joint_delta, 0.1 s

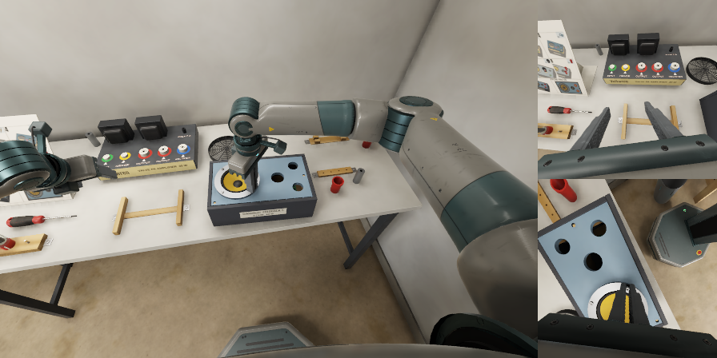R joints 75 17 -89 98 -105 88 -155, 565 -4 138, 0 0 -100, -83 55 0, 8. L joints 59 73 -70 127 -137 75 72, 585 425 211, 56 14 -82, 24 -97 0, 78. Torso joints 805. Base. Camera 131 -6 724, 61 -7 -79, -11 -99 0

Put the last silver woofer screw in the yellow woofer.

R497500498499497497499492 B500500500
